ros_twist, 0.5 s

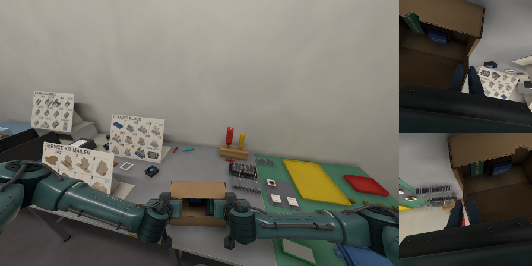R 445 -101 144, 74 1 -67, -1 100 0, 14. L 444 118 144, 74 1 -67, -1 100 0, 14. Base. Camera 120 1 642, 86 1 -50, 1 -100 0

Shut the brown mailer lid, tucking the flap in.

right_twist: {linear: {x: -0.070, y: -0.110, z: -0.011}, angular: {x: -0.10, y: 0.14, z: 0.15}}
right_gripper: {position: 0.032}
left_twist: {linear: {x: -0.076, y: 0.076, z: 0.033}, angular: {x: 0.13, y: 0.40, z: -0.65}}
left_gripper: {position: 0.054}
cmd_vel: {linear: {x: 0.000, y: 0.000}, angular: {z: 0.000}}
